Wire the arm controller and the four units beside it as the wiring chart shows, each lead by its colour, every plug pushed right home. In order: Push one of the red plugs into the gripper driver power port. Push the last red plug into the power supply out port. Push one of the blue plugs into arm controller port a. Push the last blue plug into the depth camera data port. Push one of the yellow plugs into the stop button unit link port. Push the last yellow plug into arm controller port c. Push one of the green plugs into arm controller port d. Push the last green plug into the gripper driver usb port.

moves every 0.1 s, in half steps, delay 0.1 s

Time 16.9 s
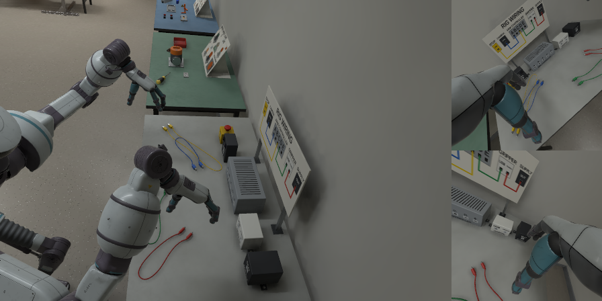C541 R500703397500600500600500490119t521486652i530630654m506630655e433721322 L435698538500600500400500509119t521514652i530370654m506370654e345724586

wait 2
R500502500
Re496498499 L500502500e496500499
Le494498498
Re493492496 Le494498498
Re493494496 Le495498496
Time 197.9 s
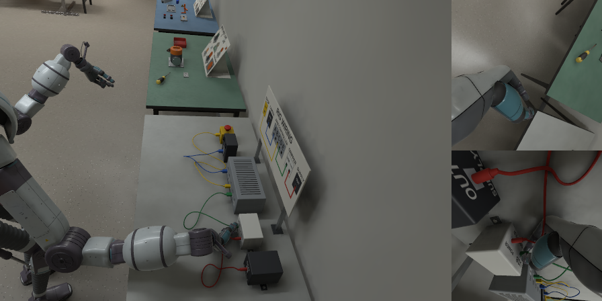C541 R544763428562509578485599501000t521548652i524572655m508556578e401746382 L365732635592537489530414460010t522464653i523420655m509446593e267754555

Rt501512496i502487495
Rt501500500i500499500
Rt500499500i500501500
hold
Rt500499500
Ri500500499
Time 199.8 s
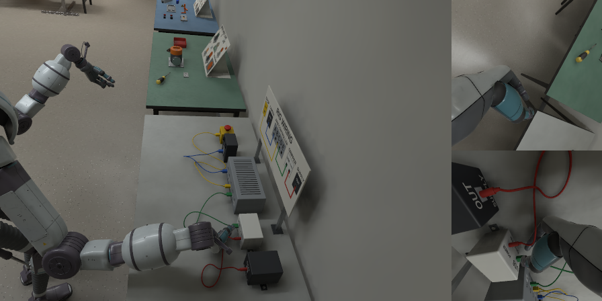C541 R538758419558527577477596483005t522542652i523580655m508555580e402742372 L366732635592537489530414460010t522464653i523420655m509446593e267754555

R462418474483480479500i500498500m500497507e478482438
R452414480481478478500i500498500m500500507e473482434
R440416491481476478500t500499500m500500506
R429430507482474476500m500502504
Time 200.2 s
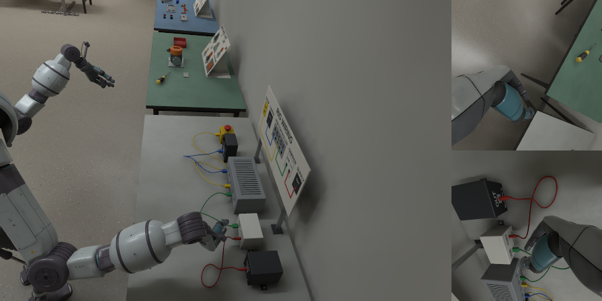C541 R527741416551530581496594467006t521539653i524577655m509554590e396739359 L365732635592537489530414460010t522464653i523420655m509446593e267754555

R421444523480474476500m500500503
R421466529483478479500m500500502
R432482528487482482500
R452496522491486487500
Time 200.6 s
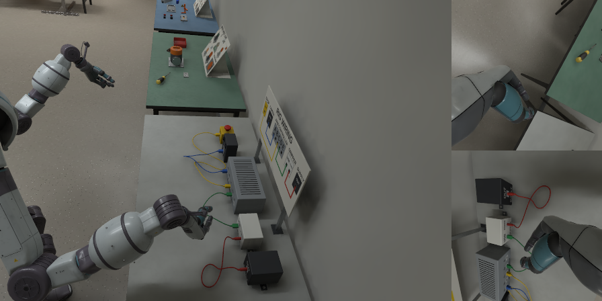C541 R511732421543534584517588456006t521539653i524577655m509554593e386740351 L365732635592537489530414460010t522464653i523420655m509446593e267754555

R474502511495492494500
R489504503499496498500
hold
hold
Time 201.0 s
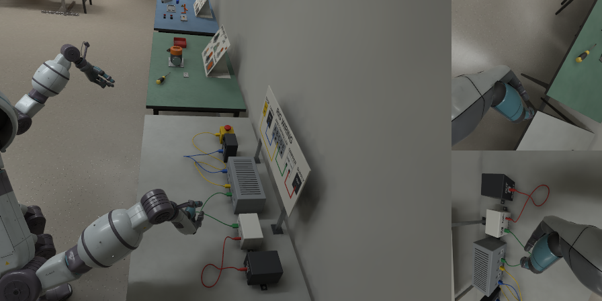C541 R507732423541534585522586454006t521539653i524577655m509554593e383740350 L366732635592537489530414460010t522464653i523420655m509446593e267754555

hold
hold
hold
hold
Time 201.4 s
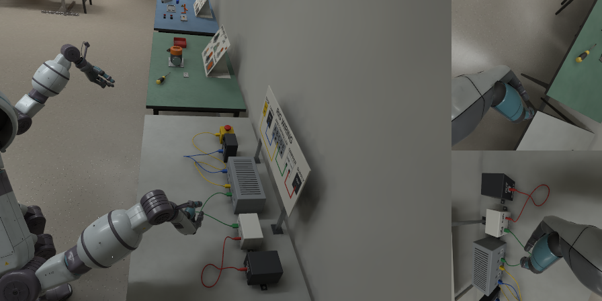C541 R507732423540534585522586455006t521539653i524577655m509554593e383740350 L366732635592537489530414460010t522464653i523420655m509446593e267754555

hold
hold
hold
hold
